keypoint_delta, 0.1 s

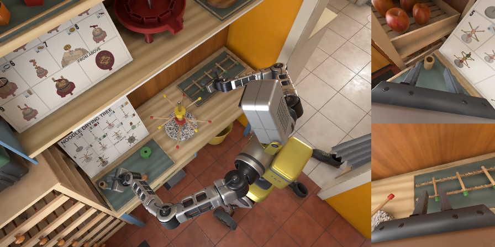R 94 1342 944, -50 64 58, 75 0 66, 26. L -428 1360 334, -75 65 10, 14 0 99, 56. Base. Camera 1471, -2 90 44, 100 2 0

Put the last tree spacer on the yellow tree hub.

R500500500 L487517499493498491502498490 B500500500
